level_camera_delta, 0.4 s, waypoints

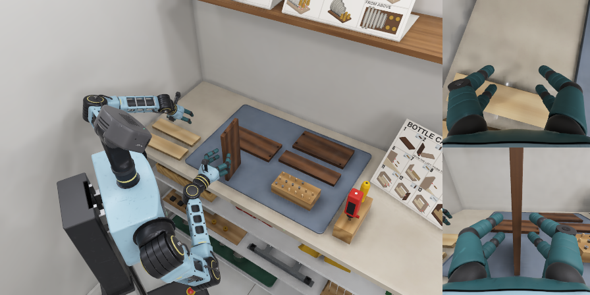R -84 1124 1071, 53 0 85, 85 0 -53, 40, tips 18 -28 132, 19 28 131, -19 28 131, -19 -28 131. L -287 1212 1443, 22 82 53, 93 0 -38, 70, tips 19 43 131, 19 -43 131, -19 -43 131, -19 43 131. Base. Camera 1291, -6 71 71, 100 8 0

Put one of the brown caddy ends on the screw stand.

R489500483500500500499t500500500i500500500m500500500 L500500500500500500501t500500500i500500500m500500500r500500500 B500500500
